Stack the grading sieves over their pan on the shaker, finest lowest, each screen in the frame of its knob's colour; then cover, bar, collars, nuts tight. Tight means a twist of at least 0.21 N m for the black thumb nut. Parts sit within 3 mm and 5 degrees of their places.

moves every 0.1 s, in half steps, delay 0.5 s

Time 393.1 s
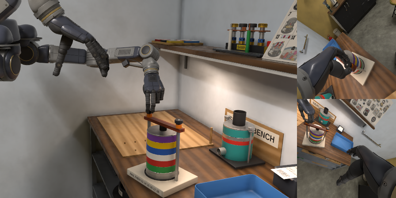C514 R456528441500600500599500516096t515488623i521606624m504606625r487607622l472604602e375525410 L501579538500600501493499600020t516470624i523435624m506435624r490457556l478459551e438536605

L497498500502494499500t500480493i499509497m499509496
L497498500502486499500t500497499i500502499m500502499
L497498500500462500500t500501500i500499500m500499500e491504559
L498498501500438500500t501502500i500497500m500498500
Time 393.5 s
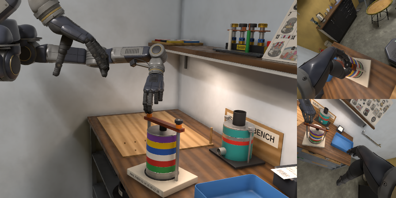C514 R456528441500600500599500516096t515488623i521606624m504606625r487607622l472604602e375525410 L501579538500600500518501598020t516470624i523435624m506435624r490457556l478459551e440534594

L497498503500426500500t501502499i500496500m500496500
L496498501499422498500t501501500
L496498501497420500500t500501500m500499500
L496498501498420501500t499502500r500501504l500500502e490462532
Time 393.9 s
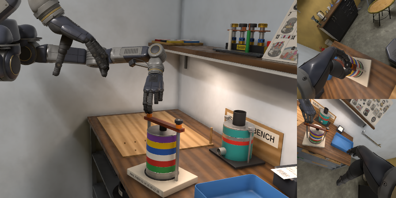C514 R456528441500600500599500516096t515488623i521606624m504606625r487607622l472604602e375525410 L501579538500600500513500599022t515471624i524435624m506434624r490457556l478459551e440535597

L494498499500420500500i500500501m500500501l500501503
L496498501500418500500
L497500500498416501500t500501501i500500501r500503504l501502505
L497498500497414500500m500499500r500502504
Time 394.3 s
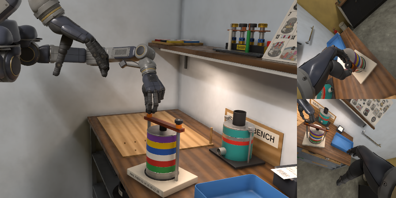C514 R456528441500600500599500516096t515488623i521606624m504606625r487607622l472604602e375525410 L501579537501600501455500589029t516474624i524431624m506430624r490457556l478459551e435534616

L498498501499408498500i500499500l500501504
L498498501500402500500r500500502l500500502
L498498501500400500500r500500502e518490402
L498500501500400500500
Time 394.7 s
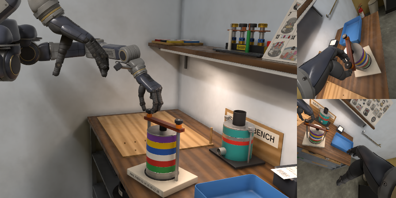C514 R456528441500600500599500516096t515488623i521606624m504606625r487607622l472604602e375525410 L501579537500600501416499554031t515476624i524430625m506430625r490458559l478460554e435525617

L497498500500400500500r500499502
L496500501501404502500l500500501e498516385
L494500502501418502500
L496498501500434500500
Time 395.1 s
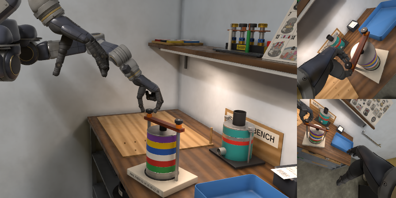C514 R456528441500600500599500516096t515488623i521606624m504606625r487607622l472604602e375525410 L501579537500600500401500488032t515477625i524430625m506429625r490460564l478461559e438520605

L497502503498442501500
L495500504500462500500
L494500502500486500500
L495498504500498500500
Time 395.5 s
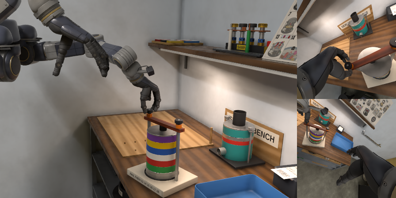C514 R456528441500600500599500516096t515488623i521606624m504606625r487607622l472604602e375525410 L501579537500600500436500424032t515477625i524430625m506429625r490460566l478461559e440521582

hold
hold
hold
L497500503500504500500t500494500i500507500m500507500
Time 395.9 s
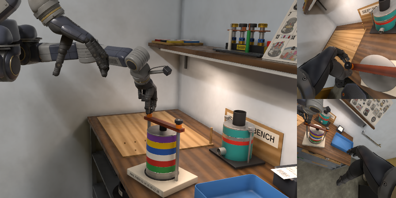C514 R456528441500600500599500516096t515488623i521606624m504606625r487607622l472604602e375524410 L501579537500600500473500404032t515477625i524430625m506429625r490459566l478461560e437525565

L497500503500508500500i500510500m500510500
L497498503500512500500t500494500i500505500m500505500
L497498503500522500500t500498499m500501499
L497498500499544498500t501485496i498507498m500506497r500500498l501500498e514482558
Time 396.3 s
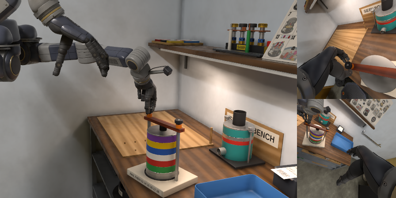C514 R456528441500600500599500516096t515488623i521606624m504606625r487607622l472604602e375524410 L501579537500600500474500404032t515477625i524430625m506429625r490459566l478461560e436525564

L497498503499566498500t502473490i498514495m499512494r500500497
L497498503500580500500t504465485i497519493m499517492l501500497
L497498503498588501500r500500497e504482596
L497496503498594501500r500500497l501500497
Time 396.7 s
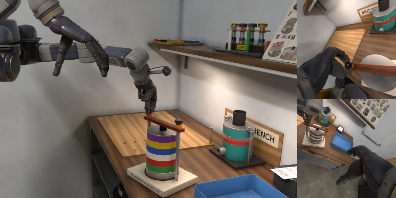C514 R456528441500600500599500516096t515488623i521606624m504606625r487607622l472604602e375525410 L501579537499600501466500406024t515474625i524435626m506435626r490459566l478461560e438525569

L497498503500596500500r500500497e489492597
L498498501500596500500i498519493r500500497l500500498
L497498500498596501500t502466486m500515494r500500497l500500498
L497498500497592500500e483526568
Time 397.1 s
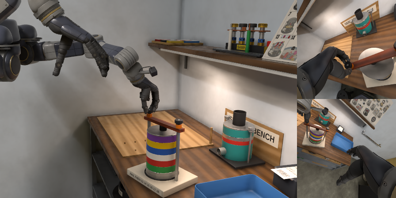C514 R456528441500600500599500516096t515488623i521606624m504606625r487607622l472604602e375525410 L501579537500600501424500435020t515471624i524435625m506437625r490460563l479461557e440520590

L497498500499586498500t501467486m500514494r499499498l500499498
L496498501500582500500t500468487i497518494m499513494
L496498501500580500500t500470488i497517494r500499498
L496498501499580498500t500471488m500512494r500499499l500499499
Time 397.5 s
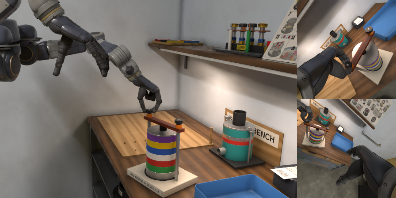C514 R456528441500600500599500516096t515488623i521606624m504606625r487607622l472604602e375525410 L501579537500600501400500494020t517471624i524435626m506437624r491460560l479461555e438520606

L496498501499580498500t500472489i497516494m501512495e508540478
L496498501500582500500r500499499l500499499
L496498501500582500500
L496498501500576500500
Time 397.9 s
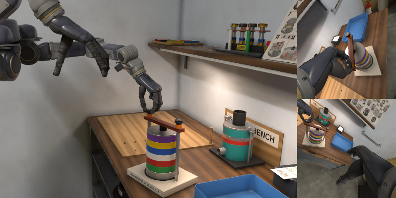C514 R456528441500600500599500516096t515488623i521606624m504606625r487607622l472604602e375525410 L501579537500600501417499556020t517471624i525435626m506437625r490459558l479460552e435527617

L496498501502570499500
L494498502500556497500t499471488i497517494r499499500
L494498502499530498500
hold
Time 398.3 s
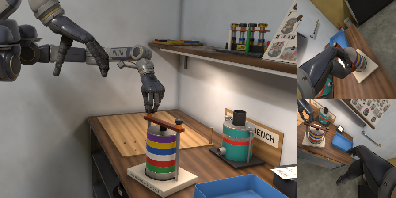C514 R456528441500600500599500516096t515488623i521606624m504606625r487607622l472604602e375525410 L502579537500600500471500596020t517471624i525435625m507437625r490458556l478459551e437537609

Lt500469487m499513494
hold
L495498504502498499500t500480494i498511497m499508497
L494496502502494499500t500497500i500502500m500501500
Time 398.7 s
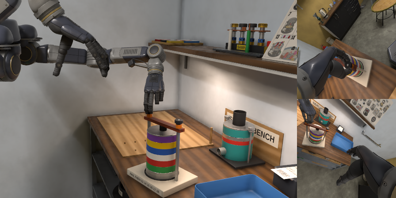C514 R456528441500600500599500516096t515488623i521606624m504606625r487607622l472604602e375525410 L502579537500600500514500599020t517471624i524435625m507437625r490458556l478459551e440535596

L497498503502480499500t500501500i500499500m501499500e497500531
L498498504502454499500t500502500i500497500m501497500
L495498504500434500500t500502499i500496499m501496499
L495498504500426500500t501504500i500495500m500495500r500501501l500501501
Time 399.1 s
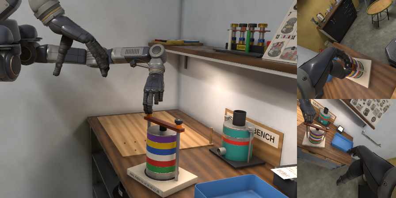C514 R456528441500600500599500516096t515488623i521606624m504606625r487607622l472604602e375525410 L501579537500600499518501598020t516471624i524435625m506437625r490457556l478459551e440535595

L497500503500420500500t500503500i500497500r500500503l501502503e481482562
L498498501499418498500t499501500r500501504l501501505
L496498501499420498500r501503505l500501503
L496498501498420501500r500502506l500500502
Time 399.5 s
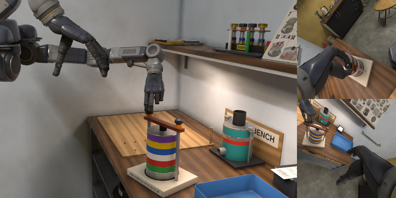C514 R456528441500600500599500516096t515488623i521606624m504606625r487607622l472604602e375525410 L502579537500600501500499600025t516474625i524434626m507435625r490457556l478459551e439535603

L497498500498418501500l500500502
L497498500500416500500r500499503
L497498500500412500500r500500502l500500502
L497498500499406498500r500500501
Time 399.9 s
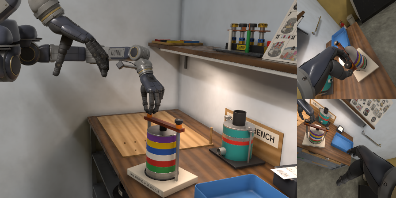C514 R456528441500600500599500516096t515488623i521606624m504606625r487607622l472604602e375525410 L501579538500600501444499583033t516478624i524430625m507430625r490458559l479460554e435532616

L498498501499402498500l501500502e520486414
L498498501500400500500
L498498501500400500500e512502392
L497502503501400502500
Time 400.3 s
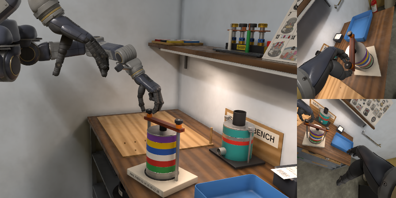C514 R456528441500600500599500516096t515488623i521606624m504606625r487607622l472604602e375525410 L501579537500600501406499535032t515477624i524430625m507430625r490460565l478460557e435523614

L496500501501408502500
L494500502498424501500
L495500504498436501500
L495500504500446500500
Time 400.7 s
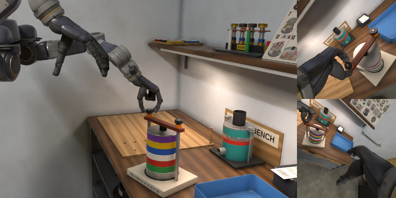C514 R456528441500600500599500516096t515488623i521606624m504606625r487607622l472604602e375525410 L501579537500600500407500464032t515477624i524430625m507430625r490460566l479461559e439520598

L494500502500468500500
hold
hold
hold
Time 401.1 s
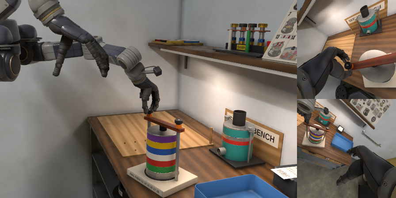C514 R456528441500600500599500516096t515488623i521606624m504606625r487607622l472604602e375524410 L501579537500600500450500413032t515477624i524430625m507430625r490460566l479461559e439523576

hold
L497500503500504500500t500495500i499505500m500505500
L496498501500508500500t500490500i499510500
L496498501500514500500t500495500i500505500m500505500
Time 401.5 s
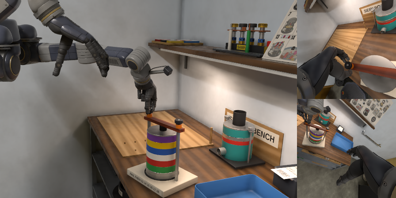C514 R456528441500600500599500516096t515488623i521606624m504606625r487607622l472604602e375524410 L501579537500600500474500403032t515477624i524430625m507430625r490460566l479461559e437526565

L497498503500522500500t500500499i500501500m500502500e507486528
L497498503500540500500t501488496i499507497m499507497r500500499l500500499
L497498503500558500500t502474491i498513495m499513494r500500497l500500497
L497498503500566500500t503466486i498517494m499517492
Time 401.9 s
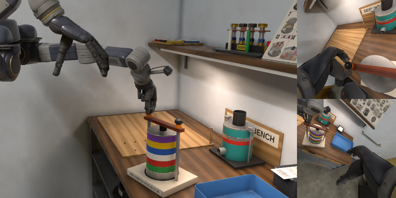C514 R456528441500600500599500516096t515488623i521606624m504606625r487607622l472604602e375524410 L501579537499600500472500404027t515474624i524432625m507433626r490460566l479461559e437526566

L497498503499564498500t501468486m500515493r500500497l501500498e506484570
L497498503499540498500t499468486r500500497l501499498
Lt496469487l501499498
Lt494469487i497517494r500500497l500500498
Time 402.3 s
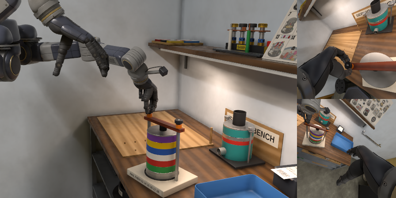C514 R456528441500600500599500516096t515488623i521606624m504606625r487607622l472604602e375525410 L501579537499600500455500411023t516472624i524435625m506434626r490460566l479461559e439523573

Lt493469487l500500498
L498498501500508500500r500499497l500500498
L498498501500542500500
L498498501500572500500
